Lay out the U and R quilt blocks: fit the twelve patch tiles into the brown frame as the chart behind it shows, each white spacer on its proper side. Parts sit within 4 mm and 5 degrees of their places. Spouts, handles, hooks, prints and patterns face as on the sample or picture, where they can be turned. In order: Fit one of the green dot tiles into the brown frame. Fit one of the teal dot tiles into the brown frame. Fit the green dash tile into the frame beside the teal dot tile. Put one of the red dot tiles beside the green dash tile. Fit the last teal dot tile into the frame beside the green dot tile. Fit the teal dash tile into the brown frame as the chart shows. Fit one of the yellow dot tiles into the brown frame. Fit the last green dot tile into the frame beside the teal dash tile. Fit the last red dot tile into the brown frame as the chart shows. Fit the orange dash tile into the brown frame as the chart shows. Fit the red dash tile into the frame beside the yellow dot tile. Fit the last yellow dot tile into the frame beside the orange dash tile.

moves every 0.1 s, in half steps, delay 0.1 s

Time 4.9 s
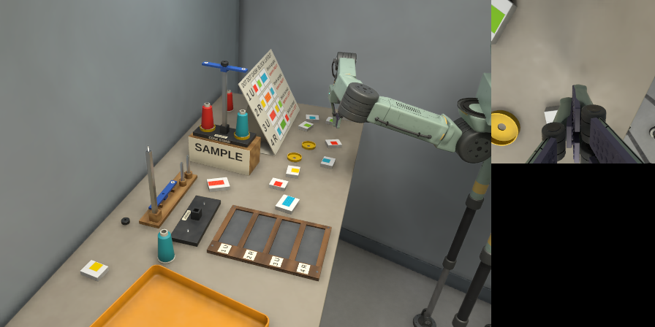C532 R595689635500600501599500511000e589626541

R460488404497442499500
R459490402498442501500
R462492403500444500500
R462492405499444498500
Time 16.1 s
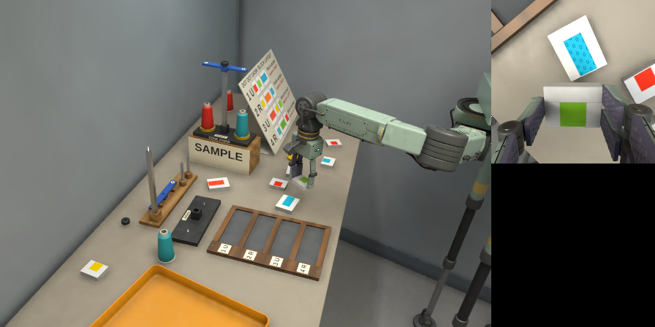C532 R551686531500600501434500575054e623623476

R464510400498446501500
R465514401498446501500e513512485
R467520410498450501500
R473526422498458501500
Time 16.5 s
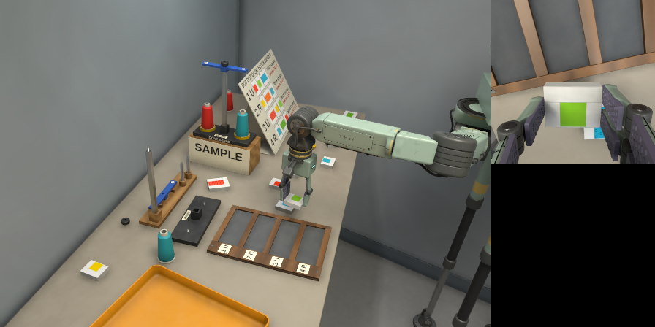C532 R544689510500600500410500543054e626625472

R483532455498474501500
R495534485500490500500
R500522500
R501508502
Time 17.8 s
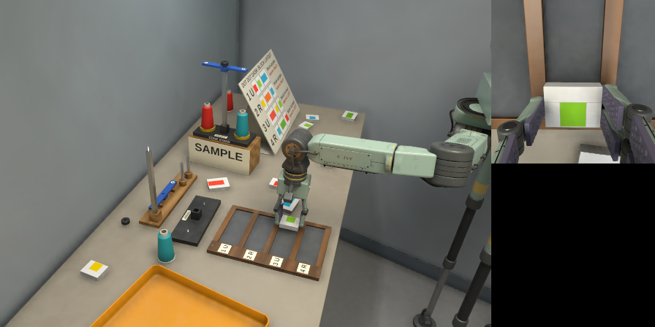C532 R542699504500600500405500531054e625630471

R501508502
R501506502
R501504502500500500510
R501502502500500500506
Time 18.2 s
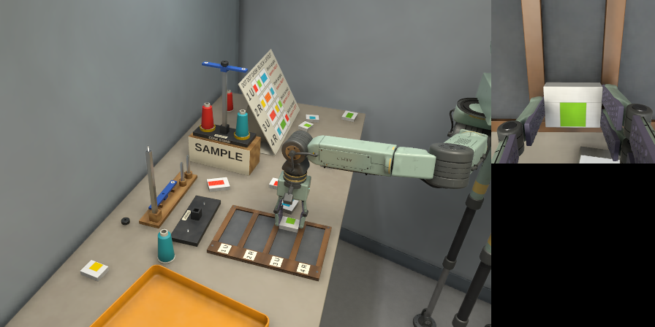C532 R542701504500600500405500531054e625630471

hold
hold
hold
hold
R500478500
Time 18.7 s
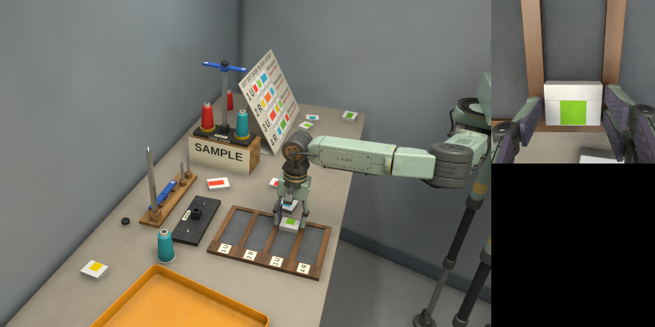C532 R542701504500600500405500531061e625630471

R501458506500506500500
R507452539500522500500
R515458575500538500512
R521468596500546500500
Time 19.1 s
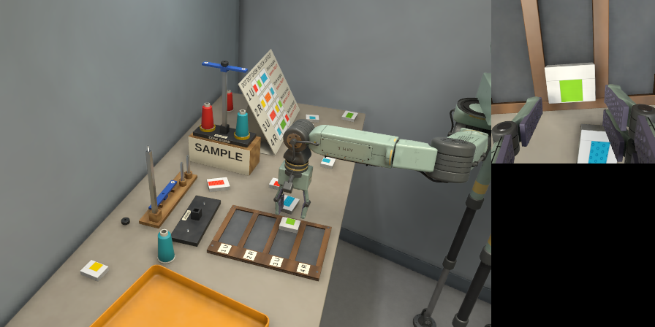C532 R543692512500600500411500545061e625626473

R523478602500548500500
R523484602500548500500
R522486604500548500500
R522488604500548500500
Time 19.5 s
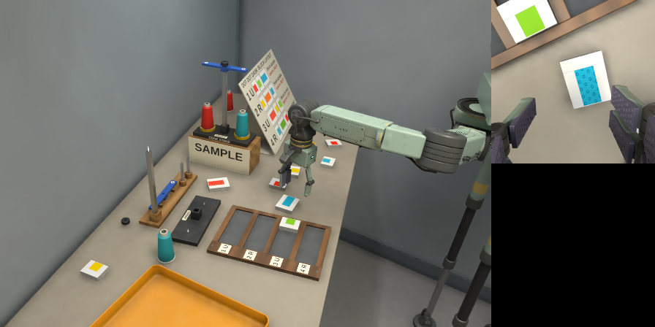C532 R548688535499600500433500574073e619623478

R524490604500548500500
R524492604502548499500e459506539
R522492604502548499500e455510545
R521494603500548500500
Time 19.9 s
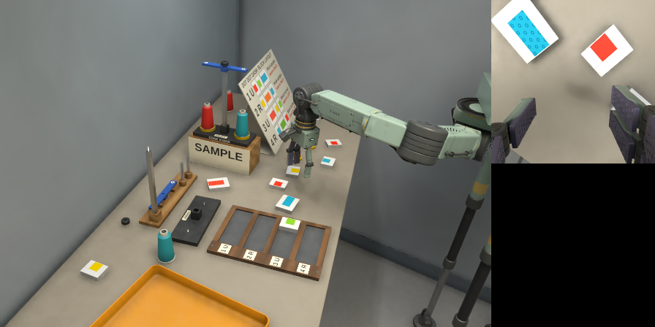C532 R553686558500600500464500593073e610623487

R523494606500550500500
R523496602500546500500
R523496602502548499500
R522496604502548499500
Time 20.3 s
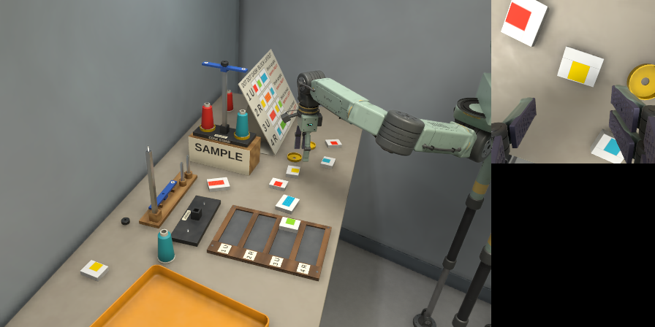C532 R559684581500600500501500600072e601624501

R523498606500548500500
R523500606500548500500
R525500605500548500500
R523502602502548499500
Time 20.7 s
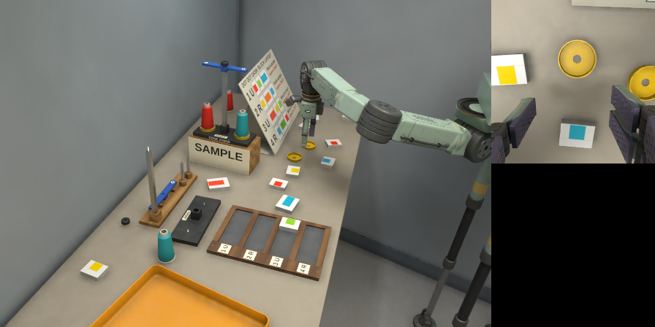C532 R564684607500600499542501591073e593625519

R522502604502548499500
R521504603501548502500
R525504605501548502500
R524504604502548499500
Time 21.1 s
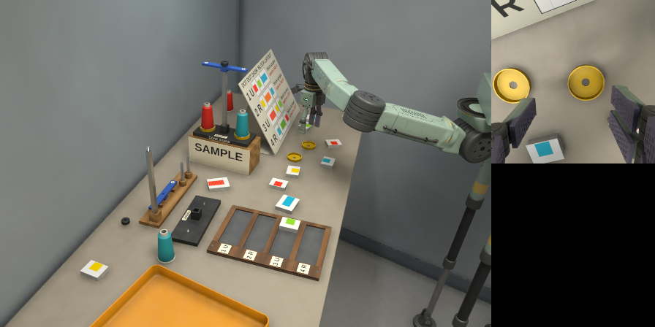C532 R570685630500600499572500570073e589628539

R523506606502548499500
R522508604501548502500
R524506604501548502500
R523508602503548501500
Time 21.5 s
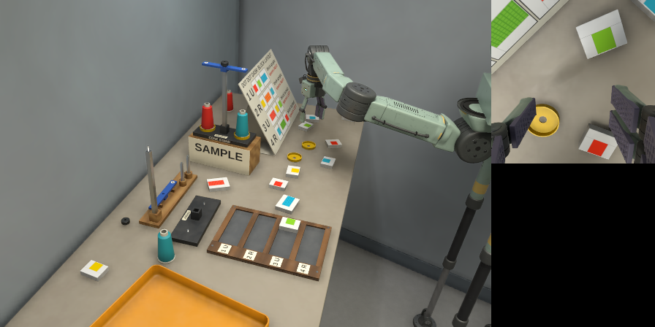C532 R574686650500600499590500543073e590631562

R523510602503548501500
R522512604501548502500
R521516603501548502500
R519524588503542501500
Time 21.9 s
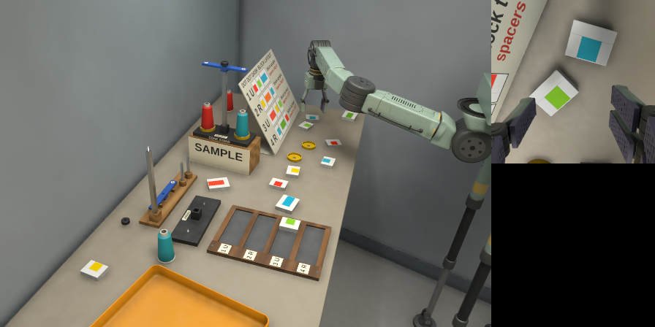C532 R579689672500600499600500508073e598635585

R514532573503536501500
R506538541501522502500
R500536515
R497522499
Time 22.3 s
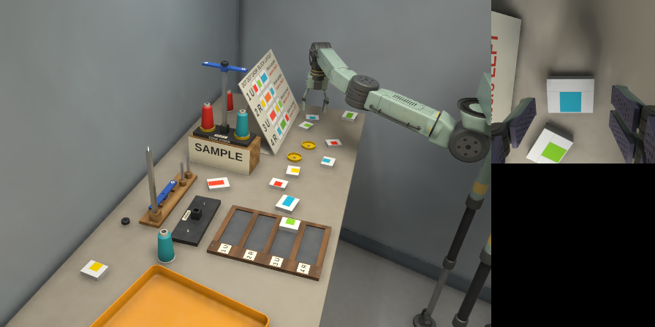C532 R581697683500600499599500490073e604640596

hold
hold
hold
R498512501
R498526501502500499492
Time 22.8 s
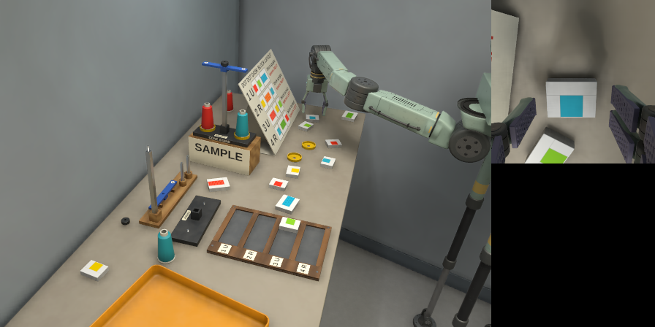C532 R581698682499600500600500490073e603641595

R499530498
R499522498500500500460
R500510500500500500460
R500502500500500500460
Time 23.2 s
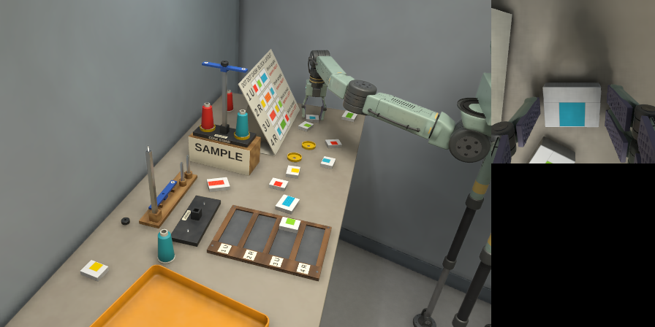C532 R581703682500600500600500490057e602643594

R500500500500500500490
R500500500500500500490
R500500500500500500490
R500496500
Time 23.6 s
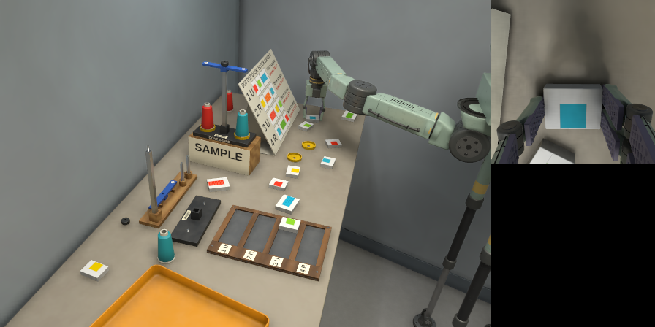C532 R581703682500600500600500490054e602643594

R500478500
R498460492500496500500
R495454460500482500500
R489458428500466500500
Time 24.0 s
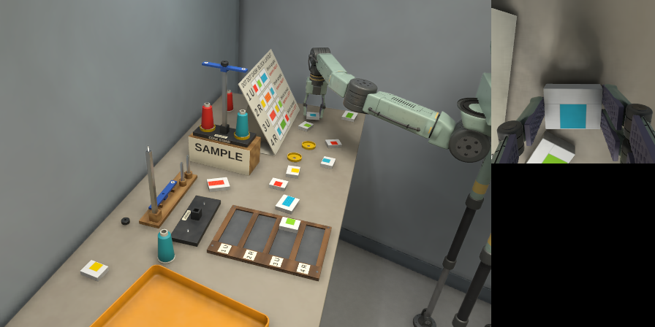C532 R581697681500600500600500493054e600639590

R485466406499460498500
R485476397499458498500
R484482395499458498500
R484484395499458498500
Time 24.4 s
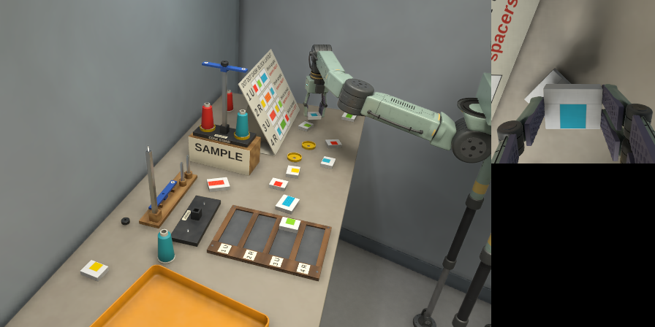C532 R578691660499600501597501523054e591633568

R485486397499460498500
R484490395499458498500e487490400
R485490397499458498500e493494404
R484492395497458499500
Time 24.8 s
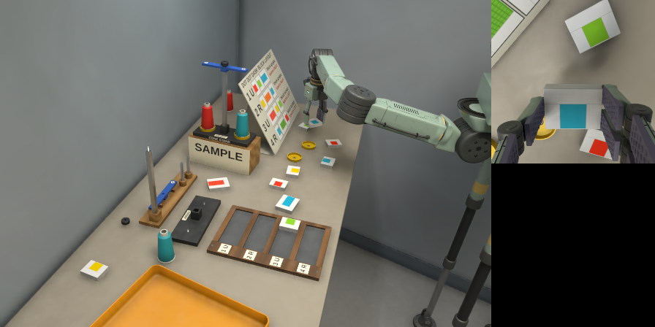C532 R574688638499600501586500551054e588631545

R483492393497458499500
R485492397499460498500
R484492395499458498500
R484494395499458498500
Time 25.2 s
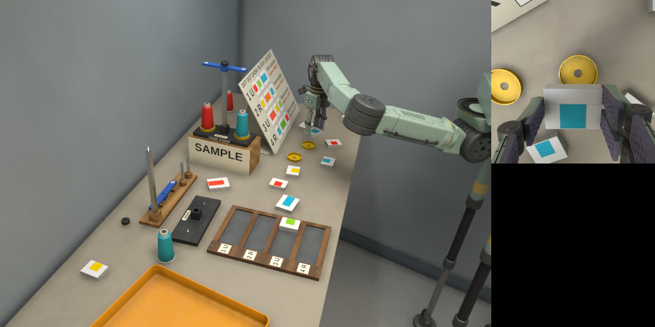C532 R571686615499600500566500575054e591628524

R483494393499458498500
R485494397499460498500
R485494397499460498500
R485496397498460501500
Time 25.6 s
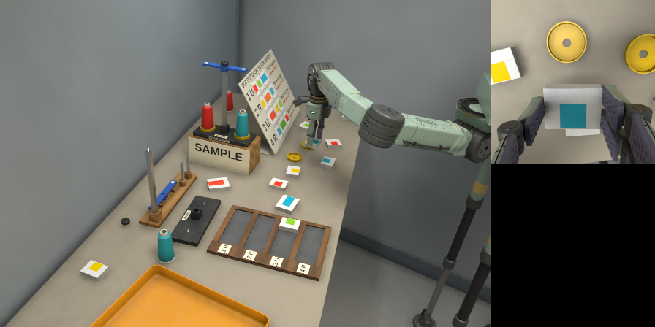C532 R568685592500600501539499592054e599625504

R483498393498458501500
R482498396499460498500
R483498398499460498500
R485500397500460500500
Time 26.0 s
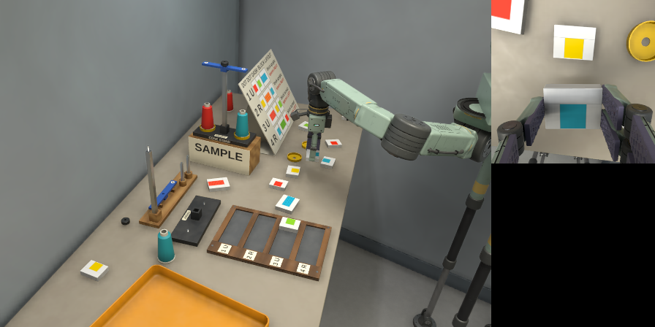C532 R564684569500600500509499600054e610624488

R484500395498458501500e551504443
R484502395498458501500e552504447
R485502397500460500500
R484502395499460498500
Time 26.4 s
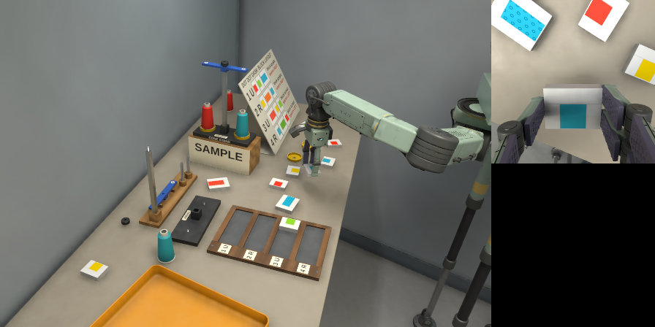C532 R561684546500600500477500597054e622624476

R484502395499460498500
R483504398498460501500
R485504397498460501500
R485504397498458501500
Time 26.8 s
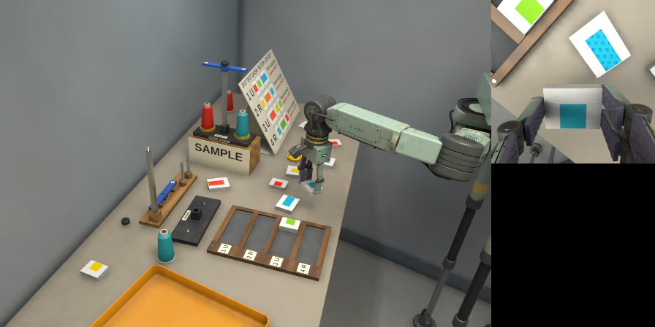C532 R557685523500600500449500586054e632625469

R484506395500458500500
R485508397500460500500
R486510398498460501500
R485510397498460501500
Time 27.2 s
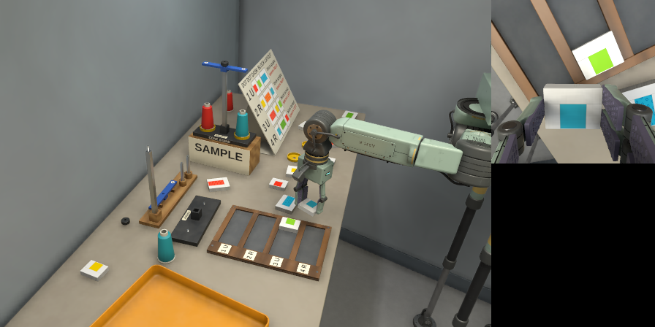C532 R554686500500600501424500565054e638626465

R485512397498460501500
R484518399498460501500
R488532417500466500500
R492544444500474500500
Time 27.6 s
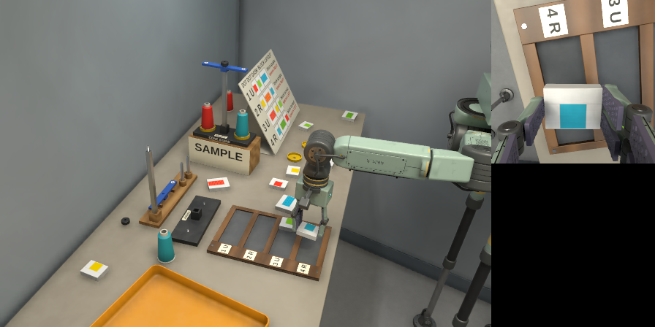C532 R551690477500600501408500540054e640629463

R495546471498486501500
R498540490
R500522500
hold
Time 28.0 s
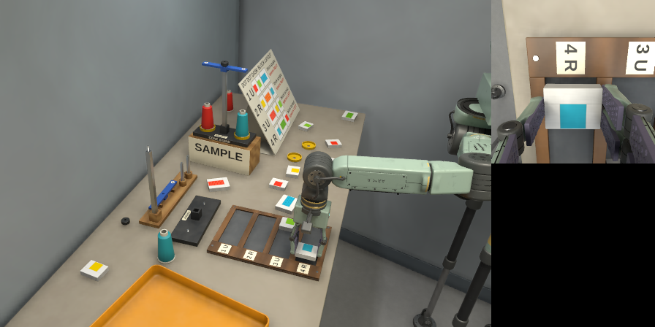C532 R550699472500600500405500531054e640632462

hold
hold
R502502499500498500500
R503502496
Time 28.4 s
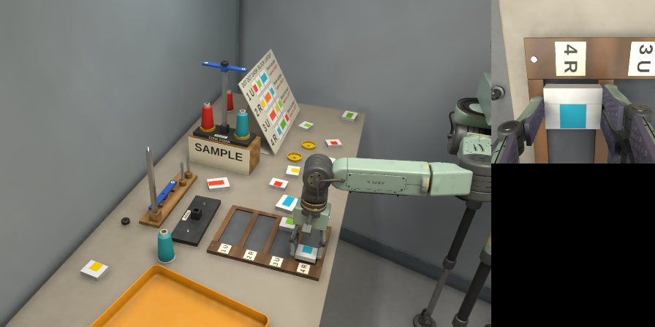C532 R550699472500600500405500531054e640632462

R503504496
R499504498
R500506500
R500508500
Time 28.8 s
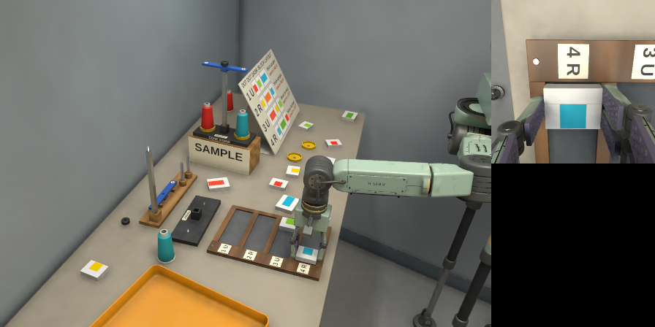C532 R550700471500600500405500531054e640633462

R499508498e501512497
R499506498500500500510
R499502498500500500506
hold
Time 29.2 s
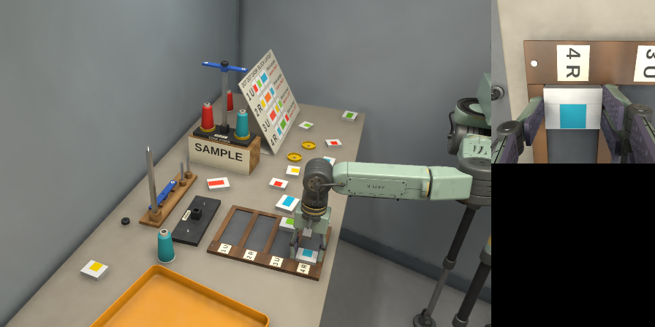C532 R550701471500600500405500531060e640634461

R500500500
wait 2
R501478502
R503456507
R513450538
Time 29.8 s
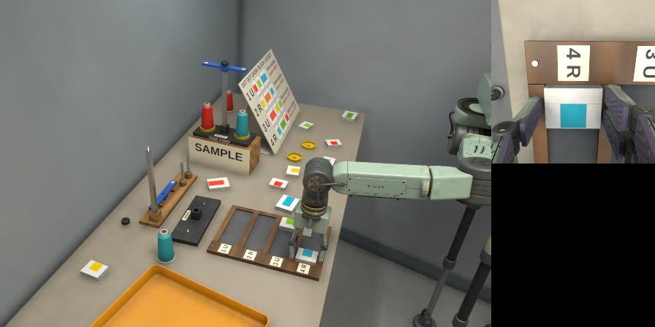C532 R550698471500600500405500531061e641632462

R525458572500502500512
R532466593
R535476599
R533486599501502497500
